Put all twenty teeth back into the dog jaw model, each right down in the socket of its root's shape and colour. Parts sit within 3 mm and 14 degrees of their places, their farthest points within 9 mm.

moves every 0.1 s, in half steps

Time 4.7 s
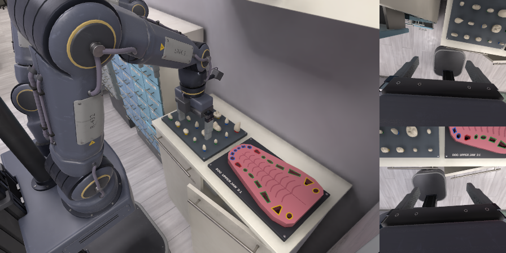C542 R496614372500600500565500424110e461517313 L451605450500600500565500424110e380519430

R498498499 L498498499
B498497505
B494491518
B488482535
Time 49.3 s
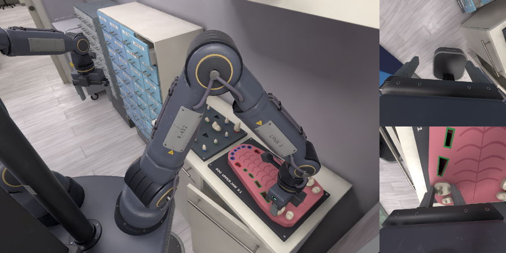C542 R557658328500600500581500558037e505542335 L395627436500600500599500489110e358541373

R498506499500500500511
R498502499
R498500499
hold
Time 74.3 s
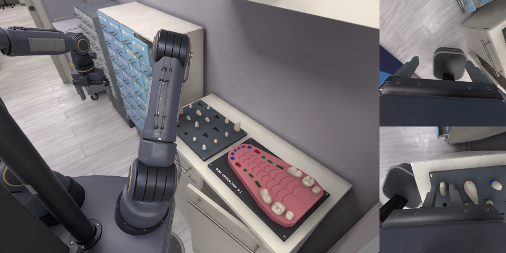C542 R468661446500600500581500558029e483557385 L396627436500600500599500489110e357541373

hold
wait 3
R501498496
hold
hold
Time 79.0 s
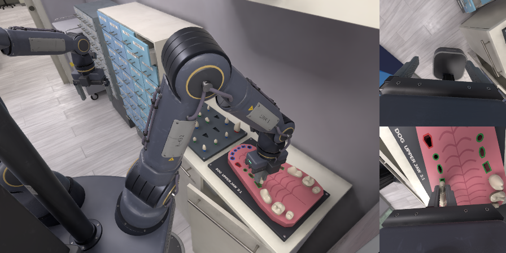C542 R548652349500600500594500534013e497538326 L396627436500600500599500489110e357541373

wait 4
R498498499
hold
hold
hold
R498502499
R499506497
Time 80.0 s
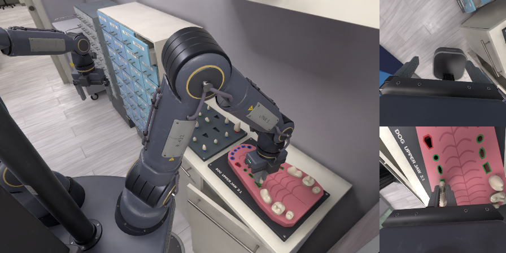C542 R548652350500600500594500534013e497538326 L396627436500600500599500489110e358541373

R499508497
R499508497
R497510497
R499510497
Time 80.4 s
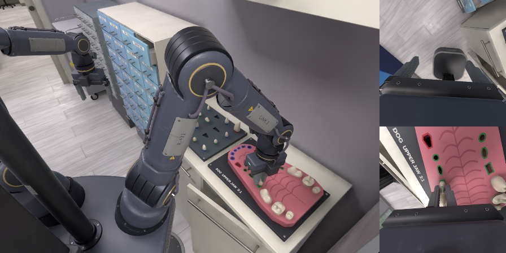C542 R548655350500600500594500534013e498539328 L396627436500600500599500489110e358541373

R498510499
R498510499
R498510499
R499510497
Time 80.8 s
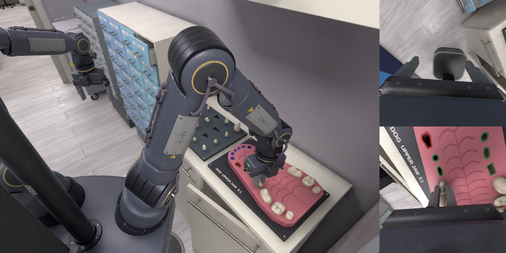C542 R548657350500600500594500534013e499539330 L396627436500600500599500489110e358541373

R499510497
R498510499
R498510499
R498510499
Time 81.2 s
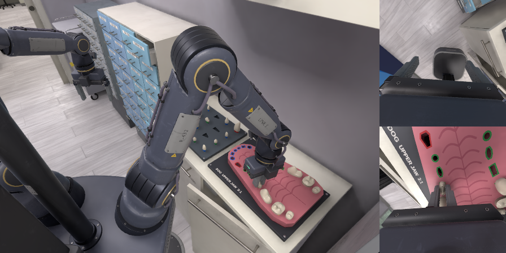C542 R548658350500600500594500534013e500540331 L396627436500600500599500489110e358541373

R498512499
R498516499
hold
R498512499
R498508499500500500510
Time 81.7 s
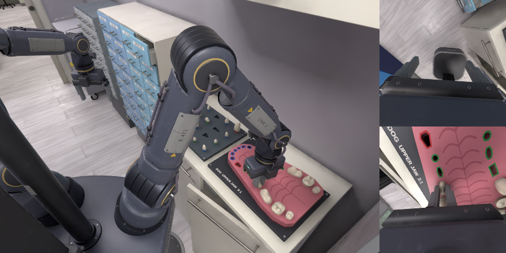C542 R548658350500600500594500534013e501540332 L395627436500600500599500489110e358541373

R498504499
R498502499
hold
hold
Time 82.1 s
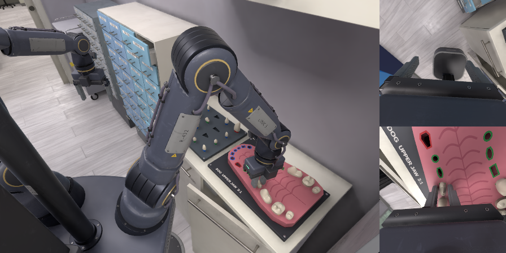C542 R547659350500600500594500534023e501540332 L396627436500600500599500489110e357541373

hold
hold
hold
R498480499
R496464505
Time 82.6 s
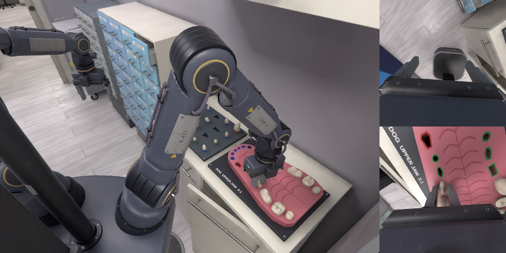C542 R547656350500600500594500534023e500539330 L396627436500600500599500489110e357541373

R487458525500496500500
R475464551500494500506
R464470576500492500500
R456474593500492500500
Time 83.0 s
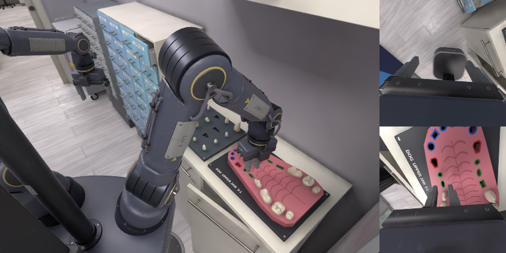C542 R542649362500600500592500538028e497538325 L396627436500600500599500489110e358541373

R451480602500492500500
R450486604500492500500
R450490605502492501500
R450492604502494501500
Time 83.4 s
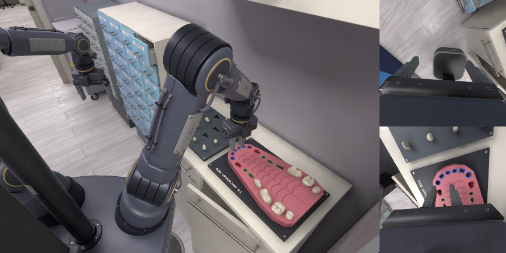C542 R532647384500600500590500543029e498539331 L396627436500600500599500489110e358541373

R450494605502494501500
R450498604500492500500
R450500605500492500500
R450500605502492501500e490514581
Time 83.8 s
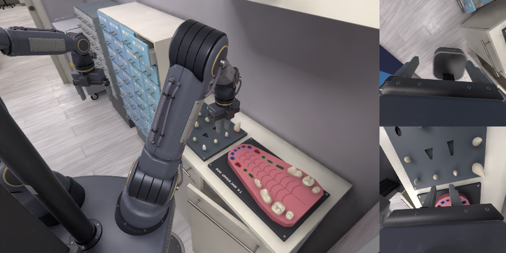C542 R522647406500600499588500548029e499541346 L396627436500600500599500489110e357541373

R451502602502492501500
R451504602502492501500
R452508604502492501500
R453510602500492500500
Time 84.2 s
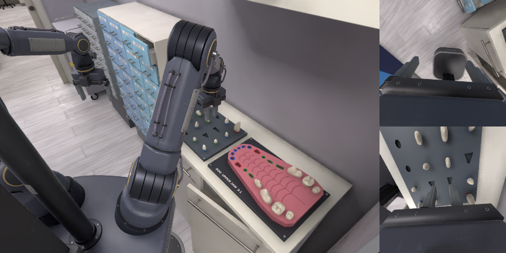C542 R512648428500600500585500553029e496545362 L396627436500600500599500489110e357541373

R451514602500492500500
R455518595503492499500
R461524584503492499500
R470530564502494501500
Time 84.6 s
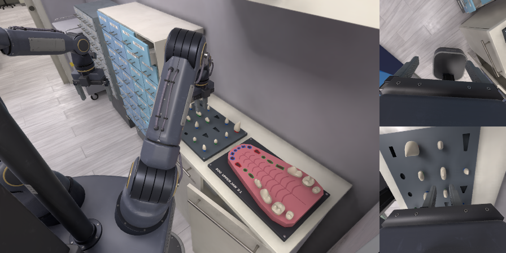C542 R503653447500600500582500558029e492554378 L396627436500600500599500489110e357541373

R480538540
R492542516500498500500
R499536504
R500524500
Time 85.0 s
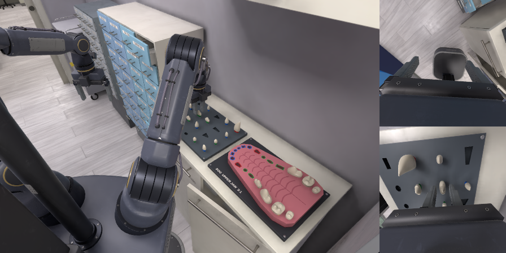C542 R502661451500600499581500559029e491560385 L396627436500600500599500489110e357541373

R499510497
R499502497
hold
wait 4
R501498496
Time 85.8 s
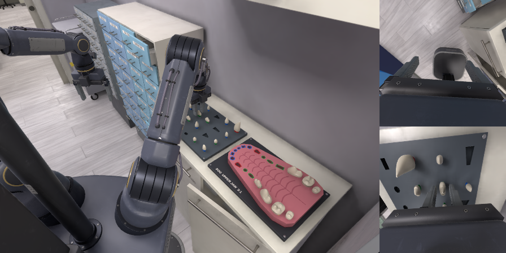C542 R502661451500600500581500559029e491560386 L396627436500600500599500489110e357541373

hold
hold
hold
R498498499502500501471
hold
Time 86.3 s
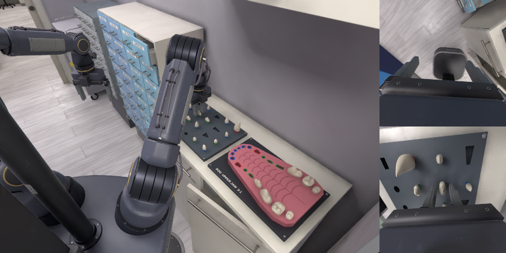C542 R502661451500600500581500559026e492560386 L396627436500600500599500489110e357541373

hold
hold
hold
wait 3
R501482498
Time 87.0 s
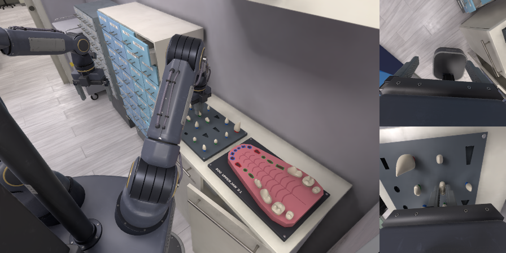C542 R502661451500600500581500559013e492560386 L396627436500600500599500489110e357541373

R501464496
R508448488500498500500
R520442473500496500500
R538444450500494500500
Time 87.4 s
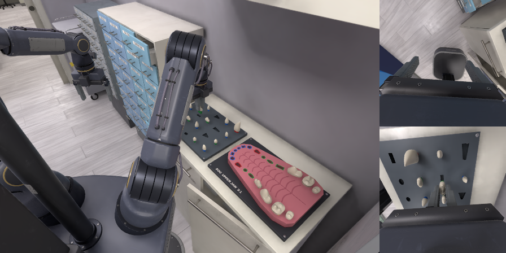C542 R504652449500600500580500560013e492556380 L396627436500600500599500489110e357541373

R555452432498494499500
R565462421498494499500
R571470414500492500500
R572478410500492500500
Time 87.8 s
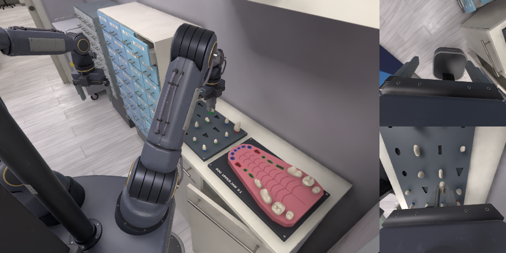C542 R517644433500600500577500564013e498548366 L396627436500600500599500489110e357541373

R570484412500494500500
R570486412498494499500
R572488410498492499500
R572492410500492500500
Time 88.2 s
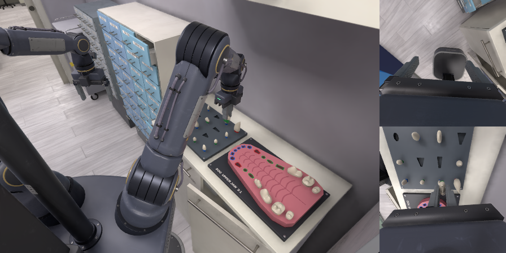C542 R531641415500600500574500568013e502544353 L396627436500600500599500489110e357541373

R573496409500492500500
R570498412501492498500
R570500412499492497500
R569502414500494500500
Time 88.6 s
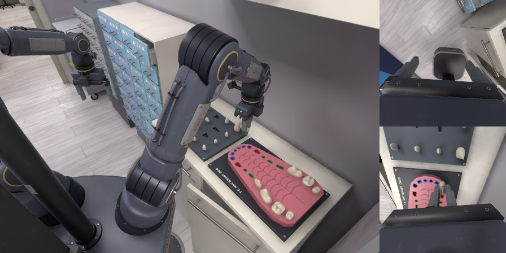C542 R546641397500600500570500572013e504543344 L396627436500600500599500489110e357541373

R572506410500494500500
R572510412500492500500
R570512412498492499500
R562516422499492497500
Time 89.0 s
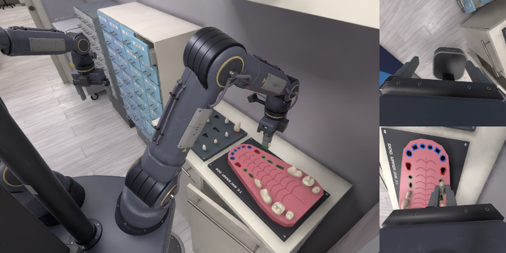C542 R561643379500600500566500575013e507543340 L396627436500600500599500489110e357541373

R555522432501494498500
R541528446500494500500
R527530465500494500500
R512526483
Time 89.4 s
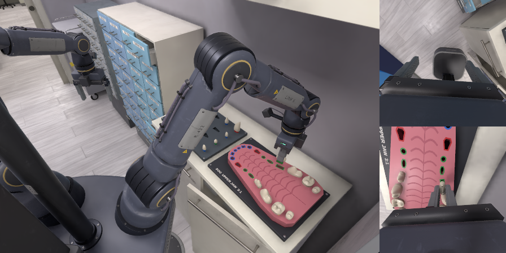C542 R571649367500600500562500578013e511546341 L396627436500600500599500489110e357541373

R502520494
R498510499
hold
hold
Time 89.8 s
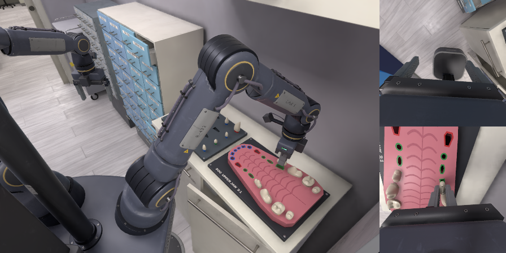C542 R571652367500600500562500578013e513547342 L396627436500600500599500489110e357541373

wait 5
R496500499
R496504499
R498508499
R498510499
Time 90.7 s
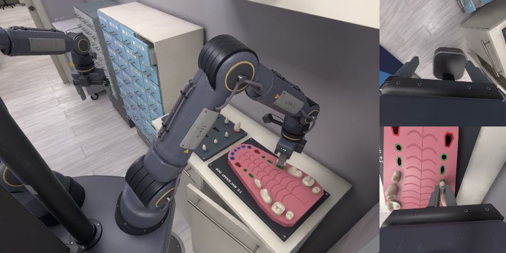C542 R571653367500600500562500579013e513547343 L396627436500600500599500489110e357541373

R499510497
R498510499
R498510499
R498512499
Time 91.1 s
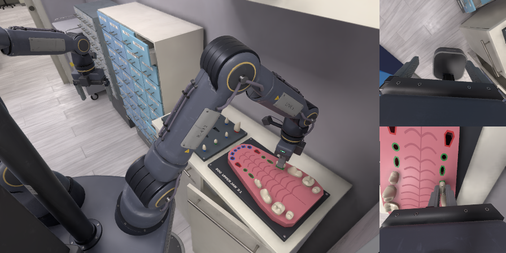C542 R571655367500600500562500578013e514548344 L396627436500600500599500489110e357541373

R498512499
R498512499
R498510499
R498510499
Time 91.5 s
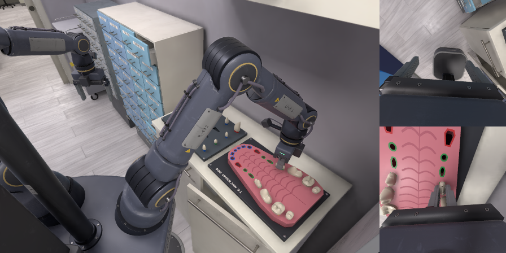C542 R571658367500600500562500578013e515549345 L396627436500600500599500489110e357541373

R498512499
R498514499
hold
R498510499
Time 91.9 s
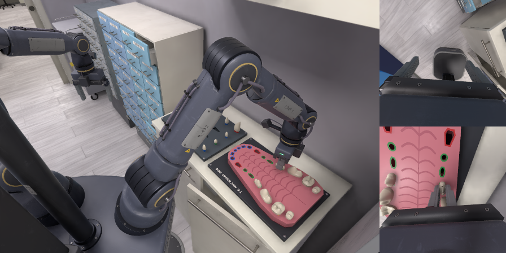C542 R571658367500600500562500578013e515549345 L396627436500600500599500489110e358541373

R498506499500500500510
R498502499
R496500499
hold
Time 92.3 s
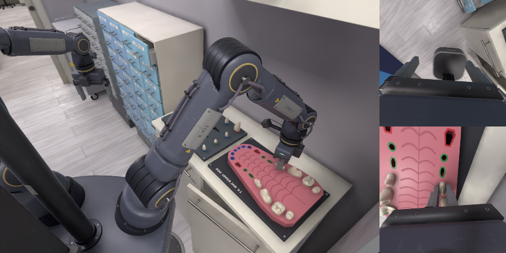C542 R571658367500600500562500579022e515549345 L396627436500600500599500489110e358541373

hold
R499496497
hold
hold
hold
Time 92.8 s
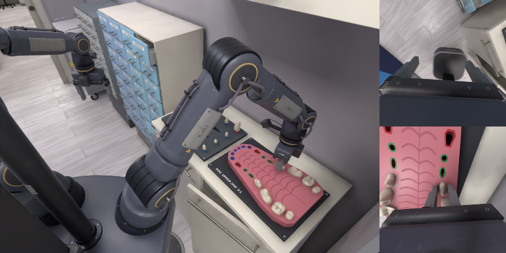C542 R571658367500600500562500578023e515549345 L396626436500600500599500489110e357541373

R498482499
R495466503
R482458517500502500500
R466462537500506500503
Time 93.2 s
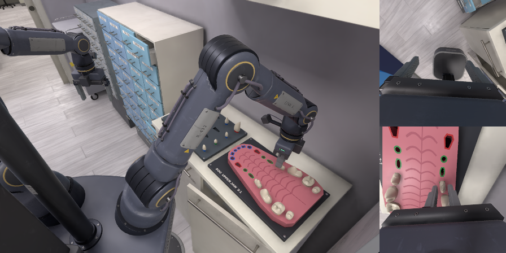C542 R570653368500600500562500578023e512547343 L396626436500600500599500489110e357541373

R449468559500508500500
R435472573500508500500
R428480581500508500500
R428486581500508500500
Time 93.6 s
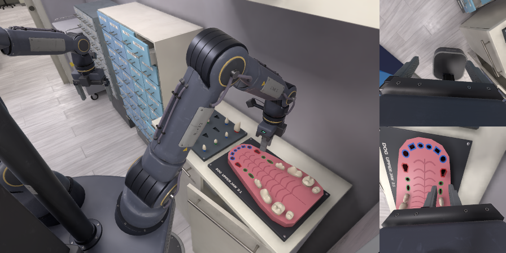C542 R557648383500600500567500574026e507544343 L396627436500600500599500489110e357541373

R428490583500510500500e481496525
R426492583502510501500
R423496584502508501500
R428500581500508500500
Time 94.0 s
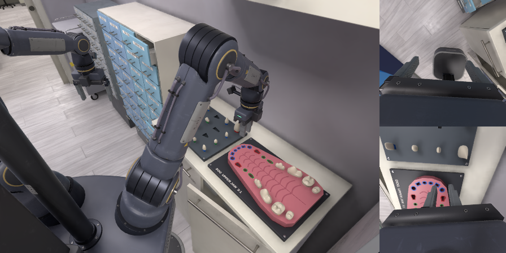C542 R542646400500600500572500570026e504544348 L396627436500600500599500489110e357541373

R427502585500508500500
R427504585500508500500
R425506584502508501500
R428510581502508501500
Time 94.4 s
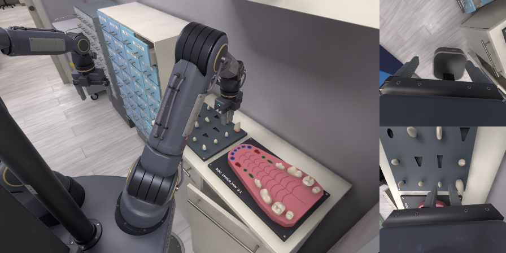C542 R528647418500600500576500566026e501546358 L396627436500600500599500489110e357541373

R429516579502510501500
R432520576500510500500
R442526565500508500500
R456530549500506500500
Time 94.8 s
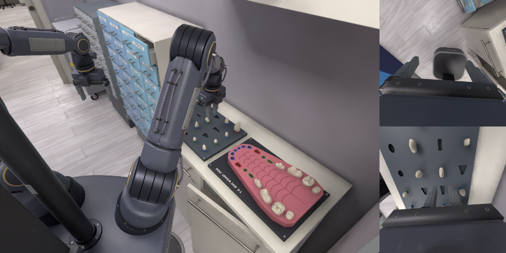C542 R514652434500600499580500561026e496550371 L396627436500600500599500489110e357541373

R474538527502504501500
R490542511502502501500
R497536501
R500524500
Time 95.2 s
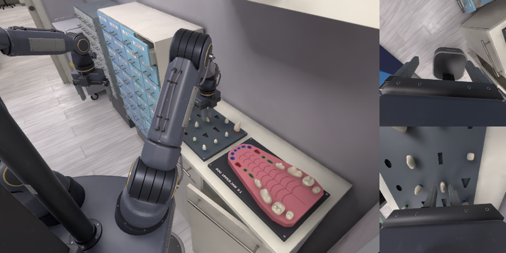C542 R511660438500600500581500559026e495554377 L396627436500600500599500489110e357541373

R499510497
hold
hold
R501498498
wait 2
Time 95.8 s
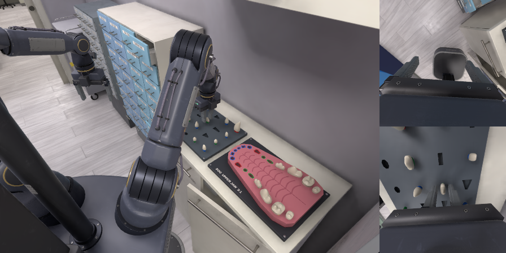C542 R511661438500600500581500559026e496555378 L396627436500600500599500489110e357541373

hold
R501500498
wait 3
R499498497500500500474
hold
hold
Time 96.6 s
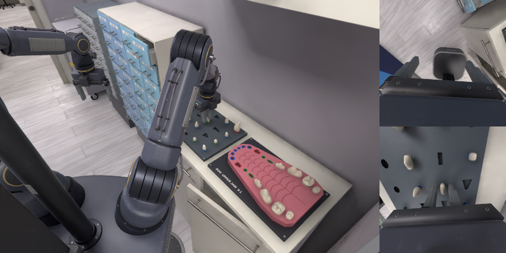C542 R511662438500600500581500559025e496555378 L396627436500600500599500489110e357541373

R501498498
hold
hold
hold
hold
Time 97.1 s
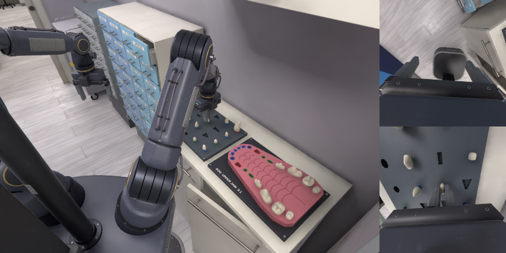C542 R511662438500600500581500559010e496555378 L396627436500600500599500489110e357541373

R499482497
R501464496
R508452488
R517452474
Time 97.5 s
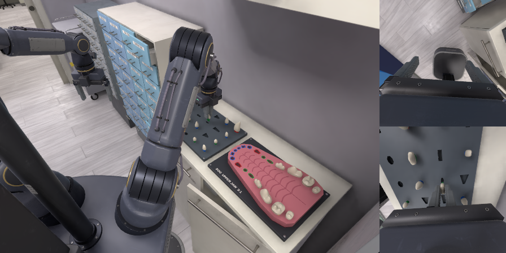C542 R512655437500600500581500559010e496553374 L396627436500600500599500489110e357541373

R535454453500498500500
R552460433500496500500
R565466421500496500500
R569474414
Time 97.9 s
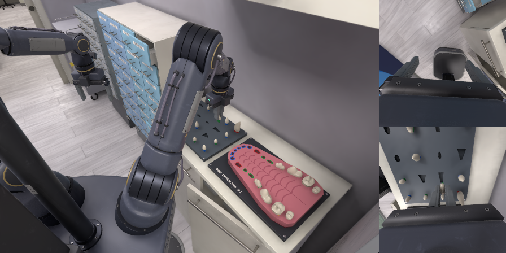C542 R524647423500600500579500561010e499547362 L396627436500600500599500489110e357541373

R569480414498496499500
R570484412
R569486414500496500500
R572488410
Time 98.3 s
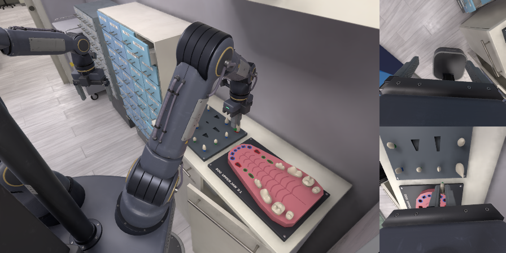C542 R538644405500600500578500563010e502544350 L396627436500600500599500489110e357541373

R570492412500496500500
R569496414
R567502415498496499500
R567504415
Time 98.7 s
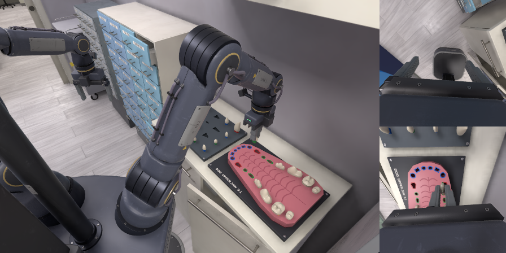C542 R553644387500600500576500565010e504543342 L396627436500600500599500489110e357541373

R562510424500496500500
R555516432
R541526448501498498500
R526530467501498498500
